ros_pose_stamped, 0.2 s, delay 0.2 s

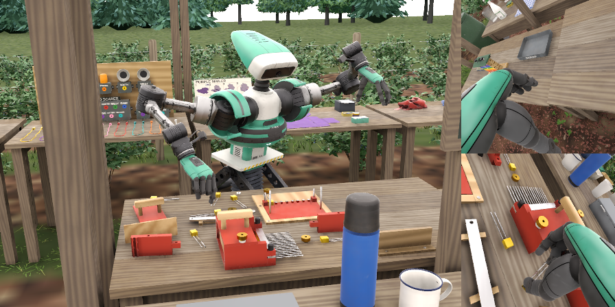R 336 -579 952, 0 1 -100, 100 4 0, 25, tips 15 19 124, 15 75 125, 6 44 74, -10 40 66, -21 39 59. L 440 231 1153, 0 0 -100, -100 0 0, 96, tips 15 12 123, 21 -106 124, 4 -106 125, -13 -107 122, -28 -104 102. Base. Camera 1408 -1510 1505, -69 67 -28, 71 71 -3
right_pose: {position: {x: 0.3358, y: -0.5788, z: 0.9524}, orientation: {x: -0.692, y: -0.722, z: -0.002, w: 0.004}}
right_gripper: {position: 0.0250}
right_thumb: {thumb_x: 0.0152, thumb_y: 0.0192, thumb_z: 0.1244}
right_index: {index_x: 0.0151, index_y: 0.0746, index_z: 0.1254}
right_middle: {middle_x: 0.0063, middle_y: 0.0438, middle_z: 0.0739}
right_ring: {ring_x: -0.0098, ring_y: 0.0400, ring_z: 0.0658}
right_little: {little_x: -0.0214, little_y: 0.0393, little_z: 0.0592}
left_pose: {position: {x: 0.4402, y: 0.2315, z: 1.1532}, orientation: {x: 0.707, y: -0.707, z: 0.000, w: 0.000}}
left_gripper: {position: 0.0960}
left_thumb: {thumb_x: 0.0151, thumb_y: 0.0120, thumb_z: 0.1231}
left_index: {index_x: 0.0211, index_y: -0.1057, index_z: 0.1242}
left_middle: {middle_x: 0.0040, middle_y: -0.1062, middle_z: 0.1253}
left_ring: {ring_x: -0.0125, ring_y: -0.1069, ring_z: 0.1215}
left_little: {little_x: -0.0281, little_y: -0.1044, little_z: 0.1022}
base: {forward: 0.0000, left: 0.0000, turn_left: 0.000}

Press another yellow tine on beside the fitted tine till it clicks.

right_pose: {position: {x: 0.3330, y: -0.6269, z: 0.8890}, orientation: {x: -0.828, y: -0.561, z: -0.003, w: 0.000}}
right_gripper: {position: 0.0249}
right_thumb: {thumb_x: 0.0153, thumb_y: 0.0193, thumb_z: 0.1244}
right_index: {index_x: 0.0149, index_y: 0.0739, index_z: 0.1255}
right_middle: {middle_x: 0.0063, middle_y: 0.0438, middle_z: 0.0736}
right_ring: {ring_x: -0.0098, ring_y: 0.0399, ring_z: 0.0658}
right_little: {little_x: -0.0212, little_y: 0.0393, little_z: 0.0593}
left_pose: {position: {x: 0.4407, y: 0.2314, z: 1.1529}, orientation: {x: 0.707, y: -0.707, z: 0.000, w: 0.000}}
base: {forward: 0.0001, left: 0.0001, turn_left: 0.000}
